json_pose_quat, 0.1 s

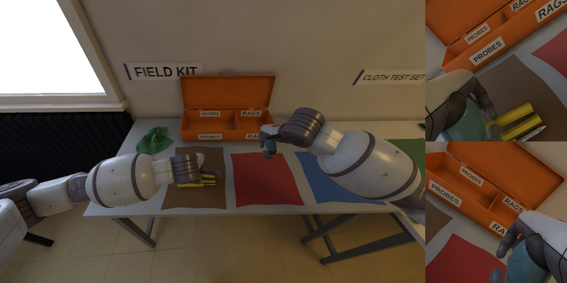R 625 -215 963, 0 0 -100, 100 2 0, 10, tips 24 36 133, 26 79 135, 9 54 92. L 576 63 849, 0 0 -100, -100 -1 0, 1, tips 24 -42 133, 27 -71 135, 9 -55 81. Base. Head 0 45. Camera 196 0 1447, 71 0 -71, 0 -100 0
{"right": {"position": [0.625, -0.215, 0.963], "rotation": [0.001, 0.701, 0.713, -0.002], "gripper": 0.010, "thumb": [0.024, 0.036, 0.133], "index": [0.026, 0.079, 0.135], "middle": [0.009, 0.054, 0.092]}, "left": {"position": [0.576, 0.063, 0.849], "rotation": [0.001, 0.712, -0.702, -0.003], "gripper": 0.001, "thumb": [0.024, -0.042, 0.133], "index": [0.027, -0.071, 0.135], "middle": [0.009, -0.055, 0.081]}, "base": [0.000, 0.000, 0.000], "head": [0.001, 0.786]}

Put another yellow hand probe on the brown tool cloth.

{"right": {"middle": [0.009, 0.054, 0.093]}, "left": {"position": [0.575, 0.063, 0.846], "rotation": [0.010, 0.712, -0.702, 0.007], "gripper": 0.000, "thumb": [0.025, -0.045, 0.131], "index": [0.027, -0.068, 0.134]}}
